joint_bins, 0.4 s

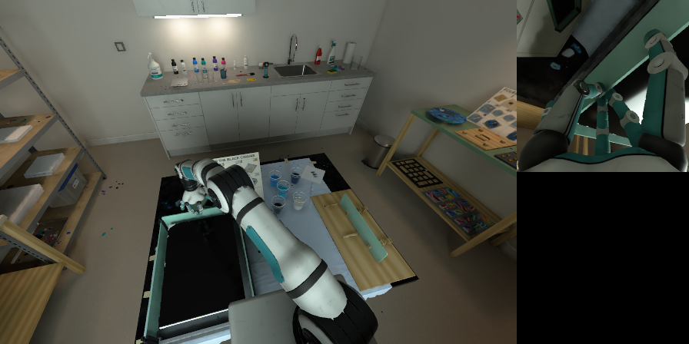R joints -28 67 56 4 66 -144, 640 326 142, -16 -2 -99, -97 17 16, 0, tips 0 -9 146, 89 -29 145, 5 4 149, -5 6 147, -89 -29 145. Torso joints 771. Base. Camera 24 171 961, 70 -16 -70, -23 -97 0

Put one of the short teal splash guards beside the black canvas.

128 136 124 128 124 128 35 128 128 128 128 128 128 128 128 128 128 128 128 128 128 128 128 128 128 128
